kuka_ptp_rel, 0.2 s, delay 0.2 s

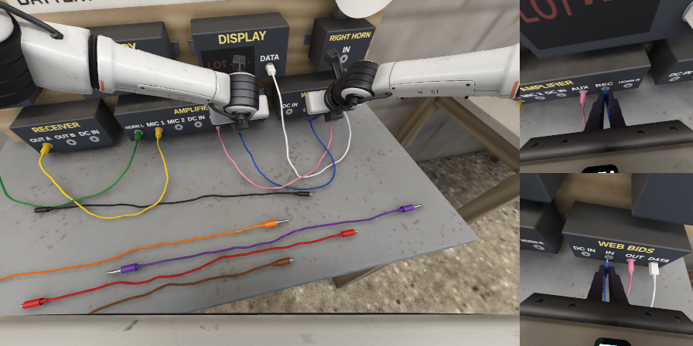R joints 100 30 -122 84 -114 38 -119, 674 -156 54, 61 13 -78, 21 -98 0, 11. L joints 100 10 -120 84 -120 64 -80, 635 66 61, 62 14 -77, 21 -98 0, 11. Torso joints 319. Base. Head 0 54. Camera 142 0 479, 59 0 -80, 0 -100 0

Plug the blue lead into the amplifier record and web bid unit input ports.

R: GRIP(0.1)
L: GRIP(0.5)
